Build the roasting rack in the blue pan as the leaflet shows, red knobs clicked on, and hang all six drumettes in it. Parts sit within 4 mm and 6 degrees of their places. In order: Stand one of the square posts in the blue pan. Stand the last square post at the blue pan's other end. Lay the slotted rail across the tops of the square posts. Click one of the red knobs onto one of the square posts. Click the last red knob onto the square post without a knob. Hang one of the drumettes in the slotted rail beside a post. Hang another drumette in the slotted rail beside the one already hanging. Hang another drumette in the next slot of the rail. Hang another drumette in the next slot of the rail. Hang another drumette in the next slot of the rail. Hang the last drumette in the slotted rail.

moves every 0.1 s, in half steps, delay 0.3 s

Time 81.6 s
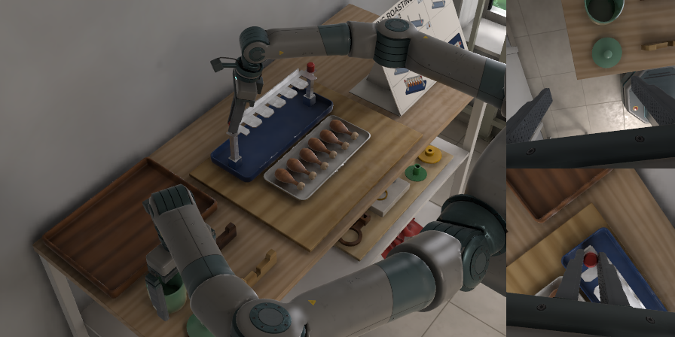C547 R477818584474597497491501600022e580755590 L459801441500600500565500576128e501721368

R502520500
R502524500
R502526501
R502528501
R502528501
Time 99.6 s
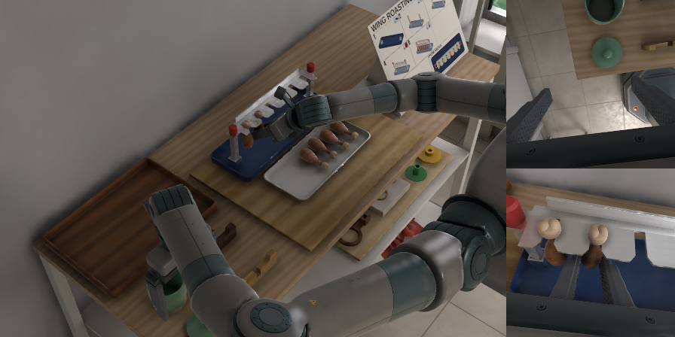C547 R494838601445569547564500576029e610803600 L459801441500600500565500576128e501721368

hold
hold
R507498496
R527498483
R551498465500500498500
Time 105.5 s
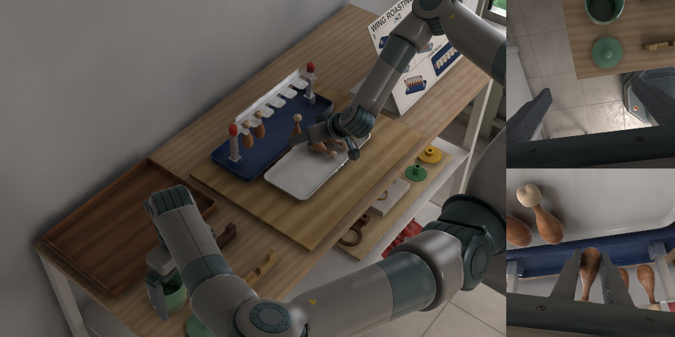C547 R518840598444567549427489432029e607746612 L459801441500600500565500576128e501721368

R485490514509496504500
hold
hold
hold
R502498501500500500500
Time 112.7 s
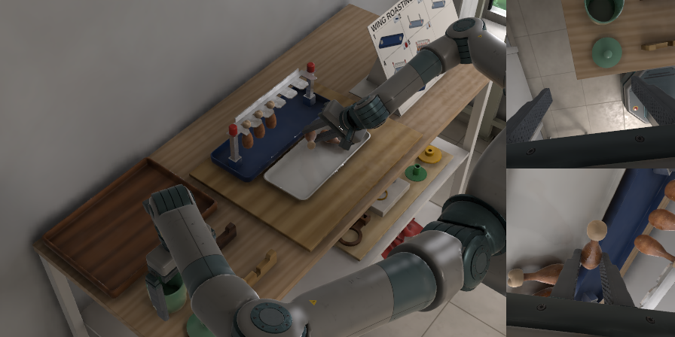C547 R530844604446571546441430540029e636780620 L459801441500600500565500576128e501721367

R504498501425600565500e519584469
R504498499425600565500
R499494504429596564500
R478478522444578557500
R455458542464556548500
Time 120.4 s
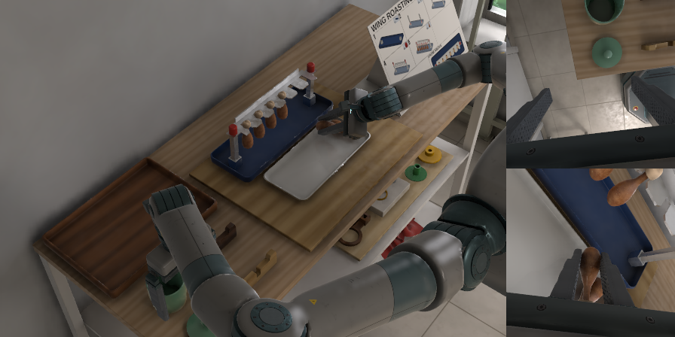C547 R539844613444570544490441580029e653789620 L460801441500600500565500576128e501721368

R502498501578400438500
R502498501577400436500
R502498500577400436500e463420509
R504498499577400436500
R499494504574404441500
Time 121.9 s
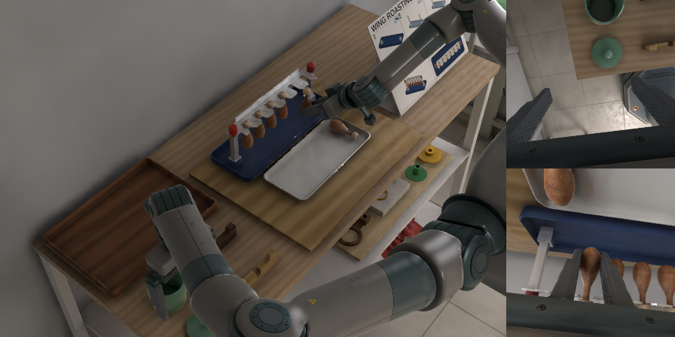C547 R528836624442565549435500424029e635754624 L459801441500600500565500576128e501721368

R496498507502500501500
R487498515503500503500
R475498525
R468498528
R464500531
R468502528
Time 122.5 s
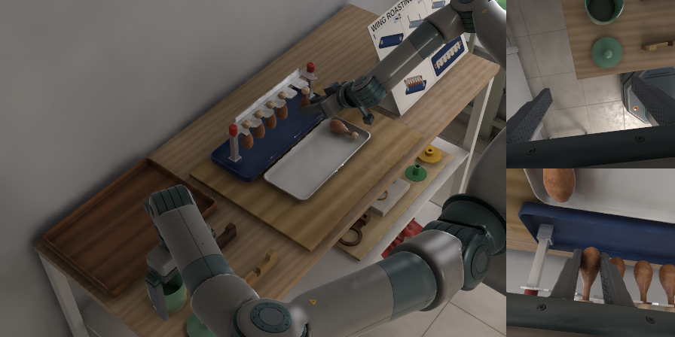C547 R526836625441564550435500424029e634754623 L459801441500600500565500576128e501721367

R478506520
R489508513
hold
hold
hold
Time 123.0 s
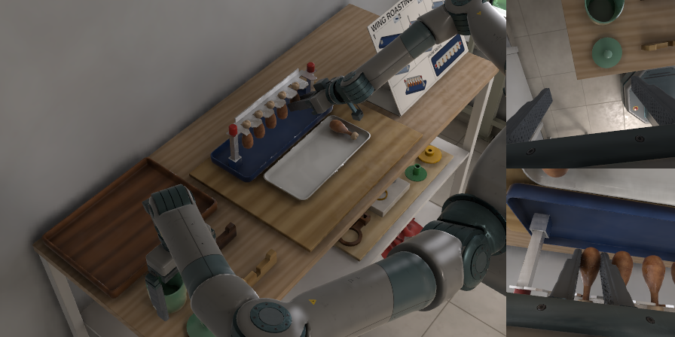C547 R520837631441563550435500424029e630755622 L459801441500600500565500576128e501721367

hold
R502500500500500500511
hold
hold
hold
hold
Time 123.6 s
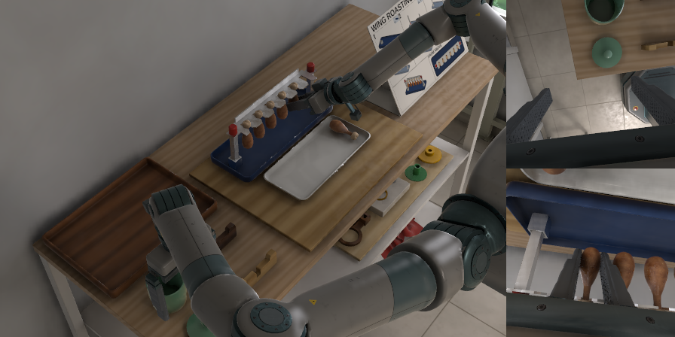C547 R519838631441563550435500424040e630756622 L459801441500600500565500576128e501721368

hold
R516496490
R537498475
R566498459500500498500e533492510 Le498494507
R593498451497500495500
R611496449494500491500
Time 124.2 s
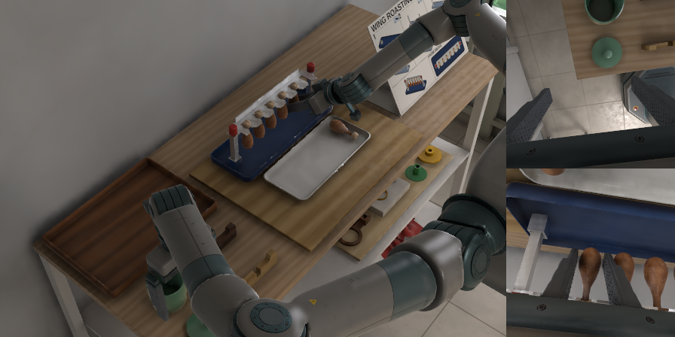C547 R520838630441563550435500424040e631756622 L459801441500600500565500576128e501721367

R622498450491500490500
R625500454489500490500
R622504458491498490500
R604512469492498492500e569496506
R576522482494500493500e552510504
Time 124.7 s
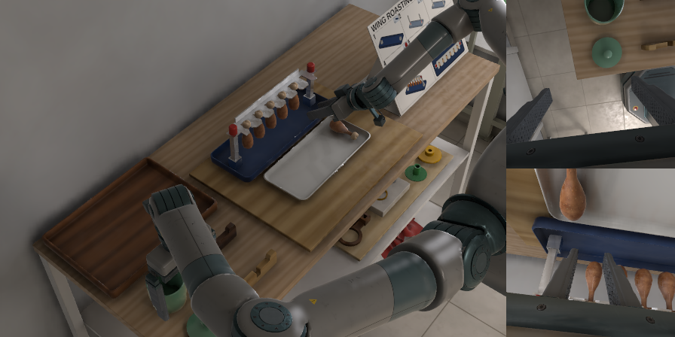C547 R540838620444567548435501424040e645753626 L460801441500600500565500576128e501721368

R544522494e533520502
R522518499e515516501
Re504504501
hold
hold
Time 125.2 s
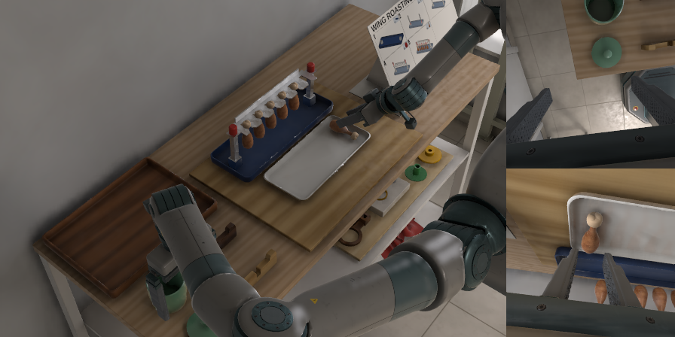C547 R557841615447572545436500423040e657755627 L460801441500600500565500576128e501721368

hold
R489512507
R477526516498498500500
R470536522
R471538524
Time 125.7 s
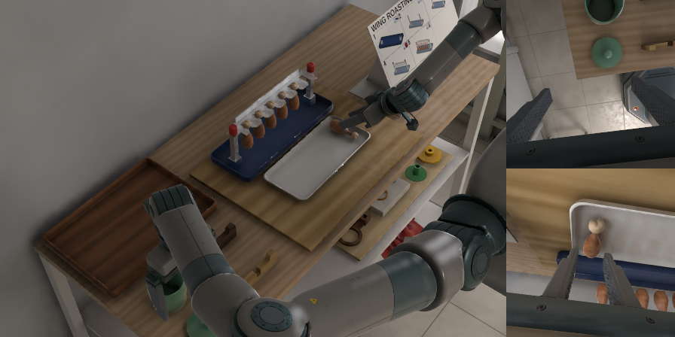C547 R557842616447572545436500423040e656755627 L460800441500600500565500576128e501721368

R477534522500500500500
R481528517
R488516511
hold
hold
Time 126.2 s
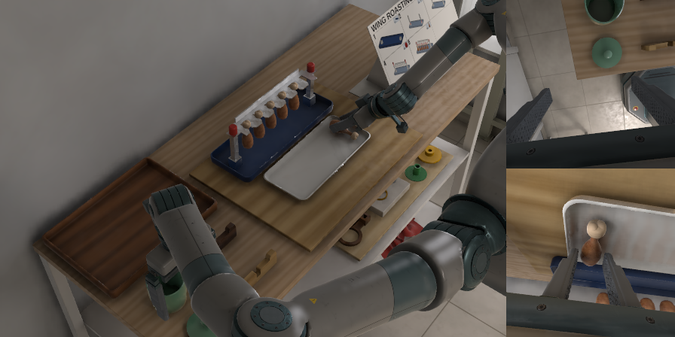C547 R551850620447573544436500423040e652759626 L459801441500600500565500576128e501721368

hold
R502498500500500500486
hold
hold
hold
hold
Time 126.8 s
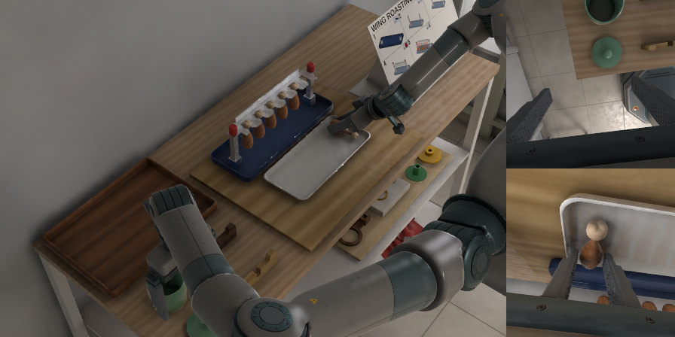C547 R550850621447573544436500423030e651760626 L460801441500600500565500576128e501721368

hold
R499478504499504504500
R492458510498506507500
R477444526496514515500
R467444535489524523500
R471460532470548538500
R484478518449570551500e516542498
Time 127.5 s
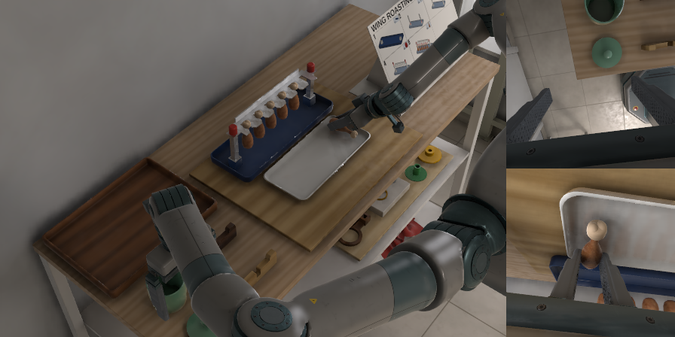C547 R549847622447572544434498424029e652758626 L459801441500600500565500576128e501721368

R496492507432586560500
R502496501425594565500
R504498501421596566500
R504500499422598568500
R502498500422598568500e518566488
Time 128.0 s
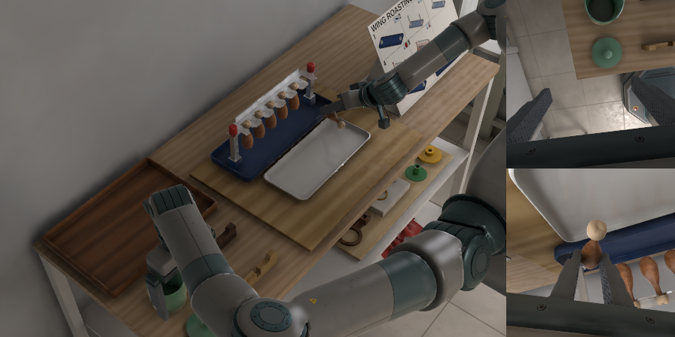C547 R544841626444569547418463457029e654763626 L459801441500600500565500576128e501721368

R502498501423598566500
R502498501423596566500
R502500501421596566500
R502500500422596568500
R504498499422598568500e511564479
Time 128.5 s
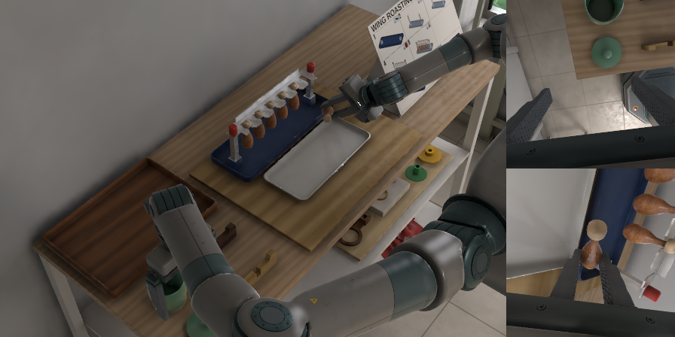C547 R544841626445569547453428551029e660780623 L460801441500600500565500576128e501721368

R504498499424598568500
R499496502427594565500
R483486516445572554500
R469474532465548541500
R460472540484528527500
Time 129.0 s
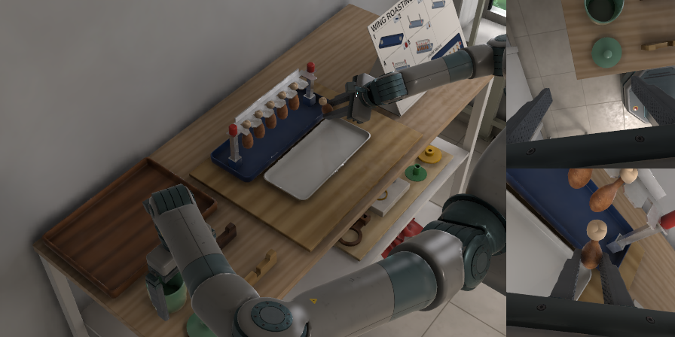C547 R544841626445569547535468588029e663794619 L460801441500600500565500576128e501721368

R463478536492516518500e473504498
R475486525
R489492513499504506500
hold
hold
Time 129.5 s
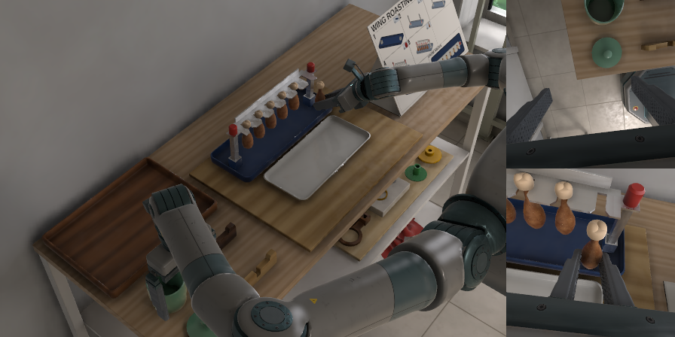C547 R538837633442565549564499577029e660798617 L459801441500600500565500576128e501721368

hold
hold
R493496506500500502500
R484494512501500504500
R474494521
R467496526
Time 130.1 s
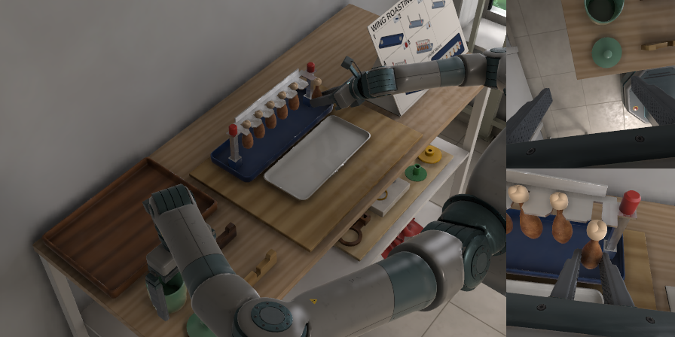C547 R536836634441564550565500576029e659798617 L460801441500600500565500576128e501721368

R464500531
R466502531
R476506520
R489508513
hold
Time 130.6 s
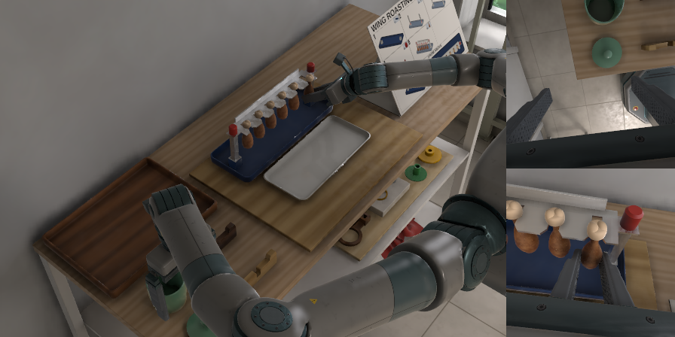C547 R529836639441563550565501576029e654798617 L459801441500600500565500576128e501721368

hold
hold
hold
R502500500500500500511
hold
hold
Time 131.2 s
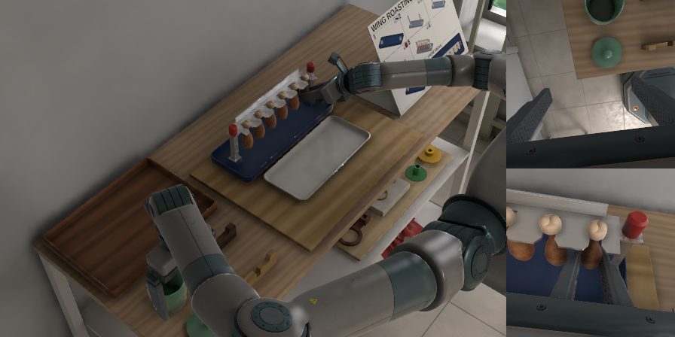C547 R528838641441563550565501576029e652799616 L460801441500600500565500576128e501721368

R504498499
hold
hold
R512492491
R529484476
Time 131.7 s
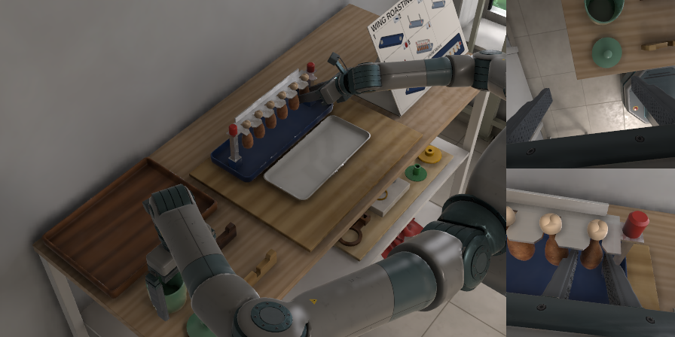C547 R528838641441563550565500576040e652799616 L459801441500600500565500576128e501721368

R550468459
R566450449e548478511
R571436444e546470513
R571430444
R562436448
